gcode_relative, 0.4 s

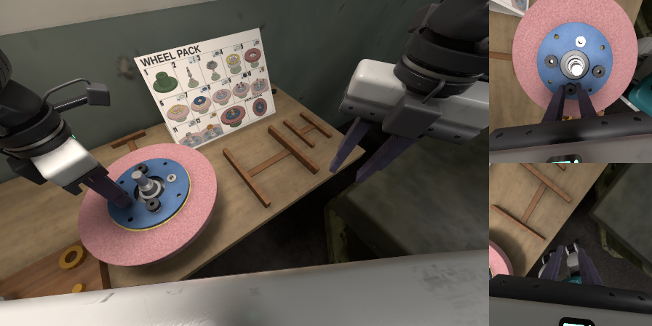R 300 -210 221, 0 0 -100, -54 -84 0, 35. L 324 236 151, 0 0 -100, -68 -73 0, 27. Base. Head -5 54. Camera 143 -7 482, 58 -6 -81, -9 -100 0

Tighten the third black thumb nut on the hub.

T2 G91 G1 X0.1 Y-0.6 Z0.9 A0.0 B0.0 C-6.8 S38.0
M100 (base) 0.3 0.1 0.0
